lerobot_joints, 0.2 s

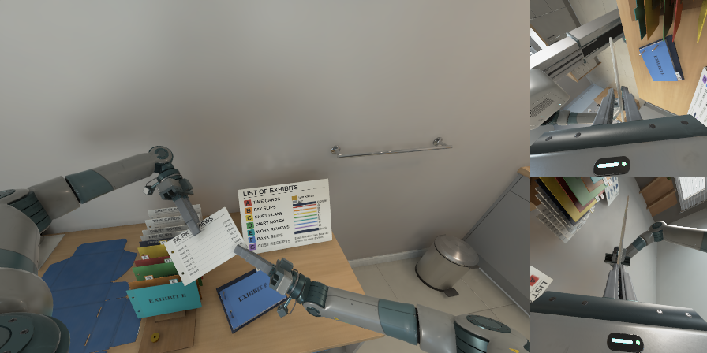R joints 52 14 -103 89 -130 -38 -132, 462 240 307, 6 95 32, -69 -19 70, 3. L joints 53 68 -60 89 130 -96 -40, 458 375 342, -40 -71 -58, 68 20 -70, 20. Torso joints 911. Base. Camera 138 34 852, 75 29 -59, 36 -93 0
{"right_j1.pos": 51.7, "right_j2.pos": 14.4, "right_j3.pos": -102.8, "right_j4.pos": 89.3, "right_j5.pos": -129.6, "right_j6.pos": -37.9, "right_j7.pos": -132.1, "right_grip.pos": 3, "left_j1.pos": 53.2, "left_j2.pos": 68.5, "left_j3.pos": -59.6, "left_j4.pos": 89.3, "left_j5.pos": 130.3, "left_j6.pos": -96.4, "left_j7.pos": -40.4, "left_grip.pos": 16, "t1.pos": 911.2, "forward.pos": 0.0, "left.pos": 0.0, "turn_left.pos": 0.0}

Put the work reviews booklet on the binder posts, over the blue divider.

{"right_j1.pos": 51.6, "right_j2.pos": 14.5, "right_j3.pos": -102.8, "right_j4.pos": 89.3, "right_j5.pos": -129.7, "right_j6.pos": -38.2, "right_j7.pos": -131.9, "right_grip.pos": 0, "left_j1.pos": 53.4, "left_j2.pos": 68.5, "left_j3.pos": -59.5, "left_j4.pos": 88.9, "left_j5.pos": 130.5, "left_j6.pos": -96.8, "left_j7.pos": -40.4, "left_grip.pos": 16, "t1.pos": 911.2, "forward.pos": 0.1, "left.pos": 0.0, "turn_left.pos": 0.0}
